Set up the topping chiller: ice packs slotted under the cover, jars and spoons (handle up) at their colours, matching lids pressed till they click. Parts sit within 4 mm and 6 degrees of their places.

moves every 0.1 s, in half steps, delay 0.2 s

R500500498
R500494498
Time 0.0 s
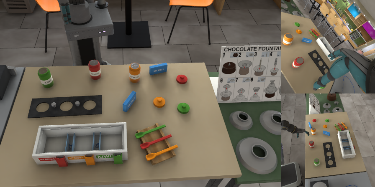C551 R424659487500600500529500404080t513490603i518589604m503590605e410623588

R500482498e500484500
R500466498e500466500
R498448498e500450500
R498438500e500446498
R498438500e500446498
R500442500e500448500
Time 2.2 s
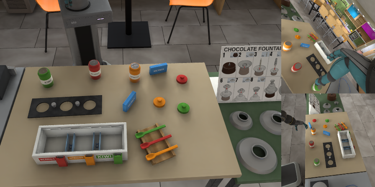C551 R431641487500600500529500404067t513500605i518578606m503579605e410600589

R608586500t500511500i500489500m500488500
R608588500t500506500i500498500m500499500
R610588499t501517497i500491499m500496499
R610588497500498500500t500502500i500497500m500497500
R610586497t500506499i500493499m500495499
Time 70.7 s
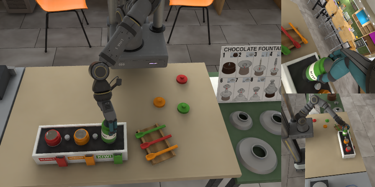C551 R478703374488599495541500409051t513506605i518571606m503570605e509622457

R498496502
hold
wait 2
R500506502500500502500
R498512506498498504500
R498518506
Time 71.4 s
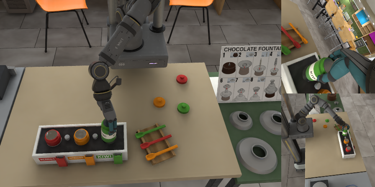C551 R478703374488599495541500409051t513506605i517570606m503570605e509622457

R498518504
R504518504
R508516504
R506516504502500496500
R498520498504500492500
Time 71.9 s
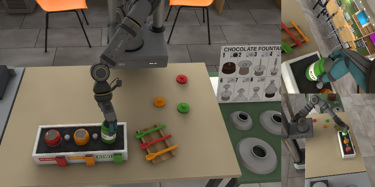C551 R478706375487599494542500409051t513506605i517570606m503570605e510622456

R486534495507500486500
R480550491509500482500
R482564493507500484500
R490566496
R496546500e497530478
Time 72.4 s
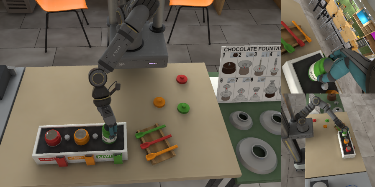C551 R477713375493600498542501409051t513506605i517570606m503570605e507626452

R500522500e504516490
R500504500
hold
hold
R500504500t500510500i500494500m500496500
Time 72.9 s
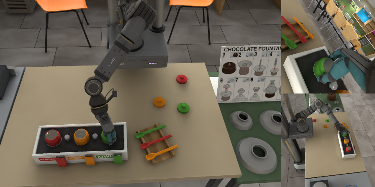C551 R476721374497600499542500409051t512506605i517570606m503570605e505632447

Rt501500500i500499500m500499500
Rt500499500i500501500m500501500
R500502500t500499500i500502500m500502500
R500500500t500499500i500502500m500503500
R500494500t500498500i500503500m500503500
R498478500t500494500i500506500m500508500
R500458500t501502500i500499500m500497500
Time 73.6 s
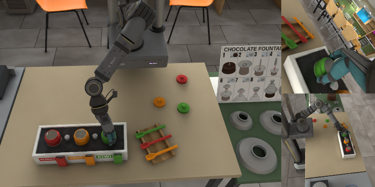C551 R476722374497600499542501409057t512503605i517573606m503573606e505632447

R512438500t501510500i500491500m500489500
R532428499498500502500
R568444497498500504500t500510500i501491500m500488500
R600468498498500506500t500510500i501489500m500494500
R622496497498500506500t500510500i500494500m500494500
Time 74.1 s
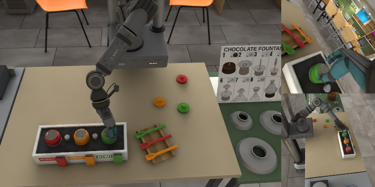C551 R479711374497600499542500409044t513510605i517567606m503565606e507627451

R630514497496500506500t500499499i500497499m500498499
R630526495496500506500t500504499i500494499m500495499
R628534495496500506500t500502500i500498500m500499500e561518524
R628542497496500506500t500504500i500498500m500499500
R626544497496500506500t500511498i499494498m500497499
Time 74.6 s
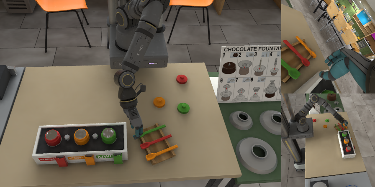C551 R505712373492600497542500409027t513518604i518557605m503557605e518623459

R624548497496500506500t500501500i500500499m501500500
R622552497t500499500i500502500m500501500
R614554495496500506500
R604554498i500502501
R582548497496500504500
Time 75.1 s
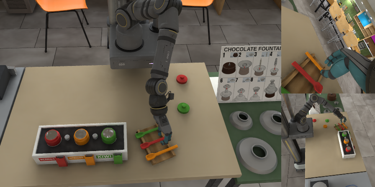C551 R531722373488599495542500409022t513522604i518556605m504557605e530630462

R558538498
R530524499498500502500
hold
hold
hold
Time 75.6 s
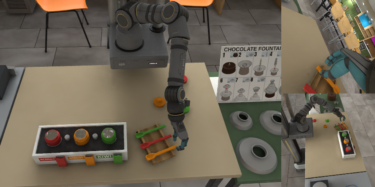C551 R545731372485599493541500409024t513521604i518558605m503558605e538640463

R496512500
R494528500498498500500t500502500i500497500m500498500
R494538500t500504500i500495500m500495500
R496538500i500495500
R498524500t500503500i500495500m500495500
R498512500t500503500i500495500m500495500
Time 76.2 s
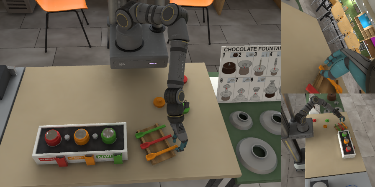C551 R545734372485598492542499409020t513523604i518555605m503556605e537642462

Ri500494500m500495500
Rt500503500i500494500m500495500
Rt500499500m500495500
Rt500502500i500497499m500500499
Rt500508498i500495498m500499499
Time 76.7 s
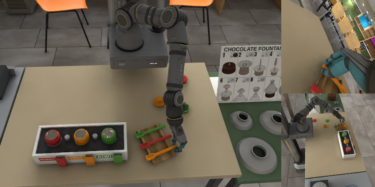C551 R545738372484598492542499409010t513526604i518548606m503548605e537643460

Rt501515496i499493497m500498499
Ri499493497m501497499
Rt502514495i499491496m501495498
hold
R498496500
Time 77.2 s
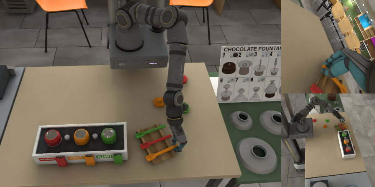C551 R545738372484598492542499409008t513527604i517547606m503548605e537643460

R498480500t501513496e504492510
R492458498
R474428493500502498500
R451408488498506496500
R425398483496510492500
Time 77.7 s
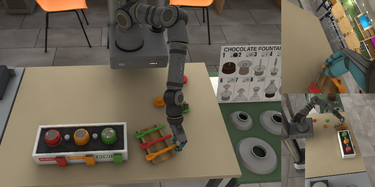C551 R545735372484598492542499409007t513527604i517546605m504547605e537642462

R409398480491514486500
R397402476489518482500
R389408475487522479500
R387414477485526475500e448452502
R389422477483530471500
